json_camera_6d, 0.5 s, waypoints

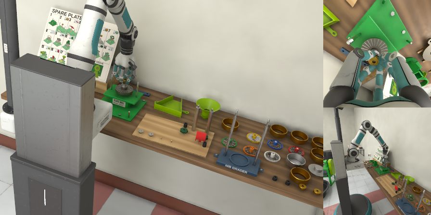R -187 -136 2008, -14 84 53, -89 -34 31, 13, tips 0 -20 147, 12 2 142, 7 8 142, 0 13 143, -18 10 143. Base. Camera 1119, 13 -84 -53
{"arm": {"position": [-0.187, -0.136, 2.008], "rotation": [-0.443, 0.423, -0.791, -0.886, -0.340, 0.314], "gripper": 0.013, "thumb": [0.000, -0.020, 0.147], "index": [0.012, 0.002, 0.142], "middle": [0.007, 0.008, 0.142], "ring": [0.000, 0.013, 0.143], "little": [-0.018, 0.010, 0.143]}, "base": [0.000, 0.000, 0.000]}

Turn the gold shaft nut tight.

{"arm": {"position": [-0.186, -0.136, 2.008], "rotation": [-0.396, 0.442, -0.805, -0.908, -0.316, 0.274], "gripper": 0.000, "thumb": [0.000, 0.003, 0.134], "index": [-0.009, 0.002, 0.128], "middle": [-0.005, -0.007, 0.128], "ring": [0.006, -0.009, 0.128], "little": [0.010, 0.000, 0.128]}, "base": [0.000, 0.000, 0.000]}
